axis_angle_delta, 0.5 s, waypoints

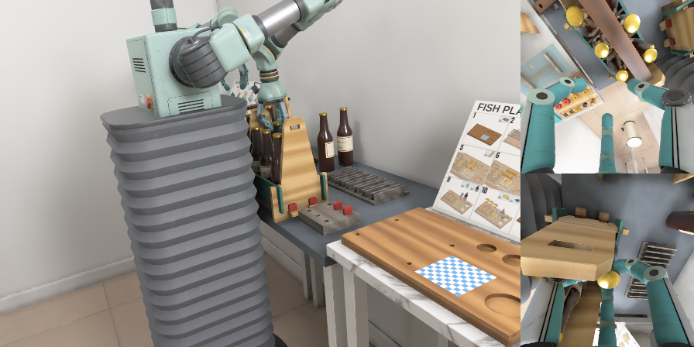R 334 5 237, 7 4 -100, 94 -35 5, 21, tips 0 -18 145, 16 10 146, -17 10 146. L 347 319 348, 0 -3 -100, 0 -100 3, 63, tips 0 39 147, 34 -20 147, -34 -20 147. Base. Camera -294 -1220 538, 39 87 -31, 89 -44 -11

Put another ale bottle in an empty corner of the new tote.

right position: -0.3 0.0 0.5; rotation: -0.84 -0.32 -0.44 0.1; gripper: 1.8; thumb: 0.0 2.6 -1.6; index: -3.5 -1.7 -2.8; middle: 3.5 -2.2 -2.9
left position: 0.0 0.0 0.0; rotation: -0.76 0.63 0.12 0.1; gripper: 6.2; thumb: 0.0 0.1 0.0; index: 0.0 -0.1 0.0; middle: -0.1 0.0 0.0
base: 0.0 0.0 0.0
